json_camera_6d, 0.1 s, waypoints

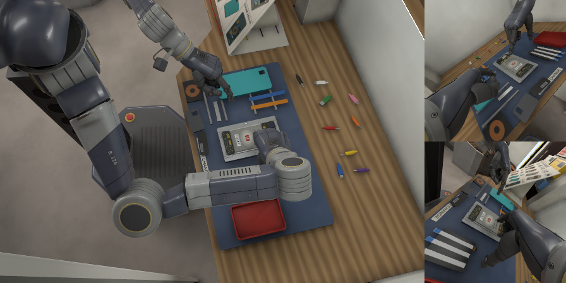R 124 34 899, 3 32 95, -18 -93 32, 71, tips 15 -12 123, 15 104 124, 6 43 74, -10 40 66, -22 39 59. L -9 -130 968, 7 61 79, -99 -8 15, 0, tips 33 -80 95, 29 -110 121, 5 -40 66, -10 -38 59, -22 -37 56. Base. Camera 920, -4 -37 -93
{"right": {"position": [0.124, 0.034, 0.899], "rotation": [-0.983, 0.180, -0.034, -0.182, -0.930, 0.321], "gripper": 0.071, "thumb": [0.015, -0.012, 0.123], "index": [0.015, 0.104, 0.124], "middle": [0.006, 0.043, 0.074], "ring": [-0.010, 0.040, 0.066], "little": [-0.022, 0.039, 0.059]}, "left": {"position": [-0.009, -0.130, 0.968], "rotation": [-0.157, 0.785, -0.599, -0.985, -0.084, 0.149], "gripper": 0.000, "thumb": [0.033, -0.080, 0.095], "index": [0.029, -0.110, 0.121], "middle": [0.005, -0.040, 0.066], "ring": [-0.010, -0.038, 0.059], "little": [-0.022, -0.037, 0.056]}, "base": [0.000, 0.000, 0.000]}

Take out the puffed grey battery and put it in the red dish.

{"right": {"position": [0.122, 0.032, 0.899], "rotation": [-0.985, 0.171, -0.031, -0.172, -0.932, 0.320], "gripper": 0.058, "thumb": [0.015, 0.002, 0.124], "index": [0.015, 0.095, 0.125], "middle": [0.006, 0.043, 0.074], "ring": [-0.010, 0.040, 0.065], "little": [-0.021, 0.039, 0.059]}, "left": {"position": [-0.009, -0.128, 0.969], "rotation": [-0.173, 0.791, -0.587, -0.983, -0.102, 0.152], "gripper": 0.000, "thumb": [0.033, -0.078, 0.095], "index": [0.029, -0.109, 0.121], "middle": [0.005, -0.041, 0.064], "ring": [-0.010, -0.038, 0.059], "little": [-0.022, -0.037, 0.055]}, "base": [0.000, 0.000, 0.000]}
